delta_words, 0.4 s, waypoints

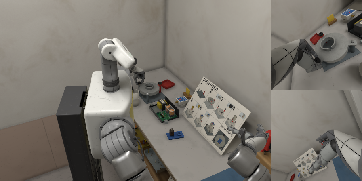R 409 730 804, -10 24 97, 99 12 7, 104, tips 9 -10 133, 25 112 135, 7 113 135, -11 113 131. L -13 1073 1724, -2 100 0, -90 -1 -43, 10, tips 15 -32 134, 16 -69 135, 7 -48 68, -11 -47 60. Base. Camera 1165, -2 55 83, 100 4 0

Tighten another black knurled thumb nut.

R away 1 L left 1 up 1 away 2 cw 48 tipright 1 close 10t501482495i503517495r500500500 B500500500
